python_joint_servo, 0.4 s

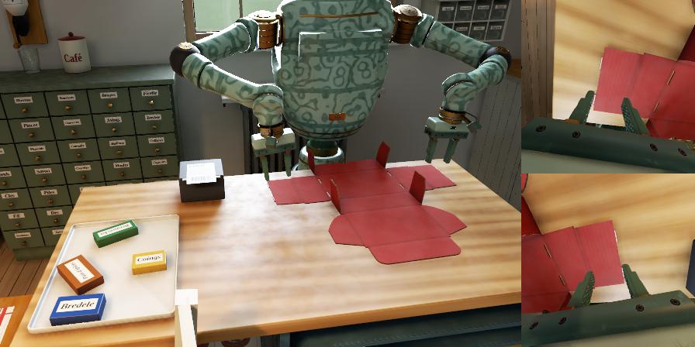R joints 85 58 -96 108 107 -84 73, 447 -265 54, 0 12 -99, 3 -99 -12, 50. L joints 69 52 -77 111 104 -98 88, 435 222 51, -1 -11 -99, 1 -99 11, 50. Torso joints 322. Base. Camera 1484 -468 593, -88 13 -45, 16 99 -2
right.servo_j([1.480, 1.012, -1.680, 1.882, 1.860, -1.460, 1.273])
right.gripper.move(0.050)
left.servo_j([1.202, 0.911, -1.344, 1.937, 1.812, -1.712, 1.530])
left.gripper.move(0.050)
torso.move(0.322)
base.move(0.000, 0.000, 0.000)

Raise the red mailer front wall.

right.servo_j([1.398, 0.976, -1.679, 1.759, 1.796, -1.383, 1.168])
left.servo_j([1.123, 0.893, -1.337, 1.827, 1.719, -1.626, 1.406])
